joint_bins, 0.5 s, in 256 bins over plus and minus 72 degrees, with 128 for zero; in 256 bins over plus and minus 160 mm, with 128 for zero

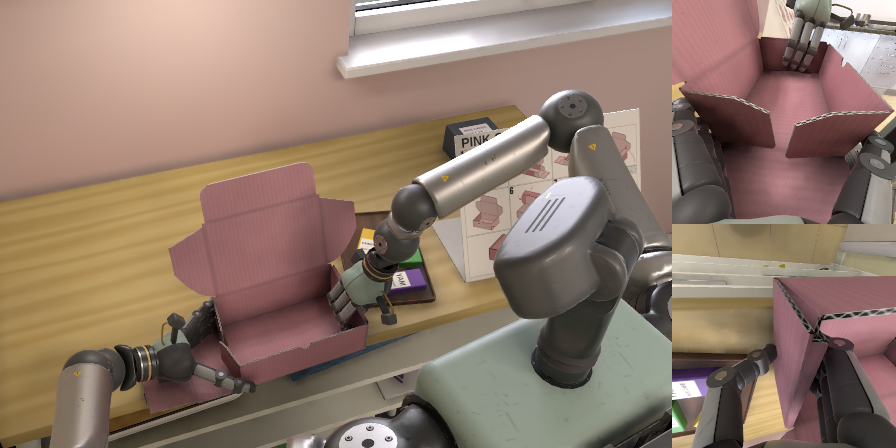R joints 114 19 -116 114 -53 -2 96, 506 2 891, 25 21 -95, -1 98 21, 4, tips 0 -15 142, 23 8 145, 0 6 145, -23 4 145. L joints 73 64 -95 84 -29 64 131, 536 225 891, -4 -97 -26, -100 4 0, 126, tips 0 94 133, 23 -97 134, 0 -93 138, -23 -88 141. Torso joints 659. Base. Camera -245 496 1920, 64 -39 -67, -49 -87 3

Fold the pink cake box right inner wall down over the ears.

131 117 127 131 118 119 141 0 128 118 133 128 133 131 128 134 131 128 134 131 135 122 120 120 122 137 121 255 128 130 126 128 125 127 128 125 125 128 129 129 128 128 128 128
